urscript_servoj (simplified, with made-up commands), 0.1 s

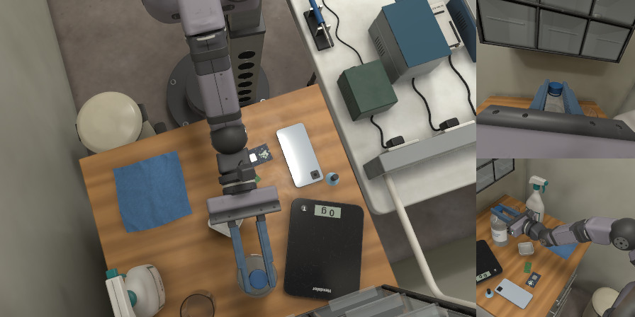R joints -94 55 80 5 -40 -4, 18 771 206, -2 100 -9, 100 2 0, 33. Torso joints 853. Camera 46 695 987, -4 -20 -98, -98 18 1
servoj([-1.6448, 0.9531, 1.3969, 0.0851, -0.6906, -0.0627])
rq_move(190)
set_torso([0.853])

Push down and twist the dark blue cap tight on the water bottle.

servoj([-1.7433, 1.0027, 1.3267, 0.5396, -0.7110, -0.3844])
rq_move(210)
